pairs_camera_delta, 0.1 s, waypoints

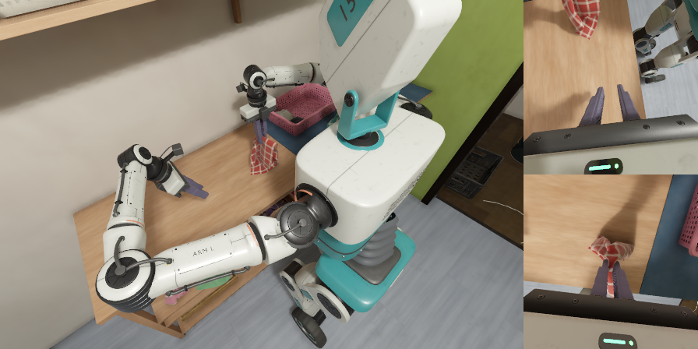R 1 -143 944, 9 65 75, 80 -50 34, 11. L -206 57 800, 43 37 83, 61 56 -56, 30. Base. Camera 773, -9 -66 -75

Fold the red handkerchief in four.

R: position x=-25 y=-15 z=+36 rotation rx=-0.3 ry=+0.1 rz=+0.1 grip=-5 | L: position x=+0 y=+0 z=+0 rotation rx=-0.1 ry=-0.2 rz=+0.2
